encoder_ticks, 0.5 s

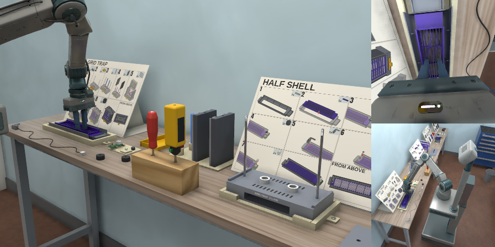R joints -139 -67 -126 117 -83 48 -26, 495 15 36, 1 0 -100, -100 -3 -1, 20. Torso joints 590. Base. Camera -267 -1297 442, 69 67 -26, 70 -72 -1
464,1288,610,3383,1105,2595,1755,20,590,0,0,2048

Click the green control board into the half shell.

489,1308,629,3391,1131,2605,1727,20,590,0,0,2048
